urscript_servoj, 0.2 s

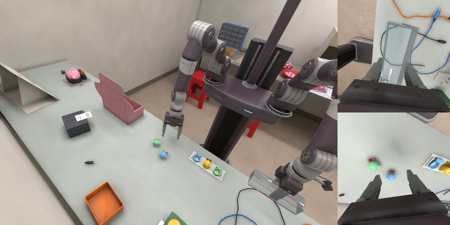R joints 6 49 -1 124 -57 -11 21, 453 -196 100, 26 13 -96, -50 87 -2, 70. L joints 18 30 22 99 0 28 -107, 429 306 152, 0 0 -100, 100 2 0, 58. Torso joints 770. Base. Camera 941 71 739, -64 -40 -66, -60 79 12
servoj([0.1121, 0.8598, -0.0205, 2.1579, -0.9879, -0.1951, 0.3663]) # right
rq_move(64) # right
servoj([0.3066, 0.5298, 0.3878, 1.7357, 0.0047, 0.4888, -1.8635]) # left
rq_move(97) # left
set_torso([0.770])
set_base([0.000, 0.000, 0.0000])

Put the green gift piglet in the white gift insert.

servoj([0.2987, 0.9154, -0.0683, 2.1407, -1.2839, -0.3160, 0.4222]) # right
servoj([0.3066, 0.5298, 0.3876, 1.7356, 0.0037, 0.4891, -1.8625]) # left
rq_move(124) # left
set_base([0.000, 0.000, 0.0002])
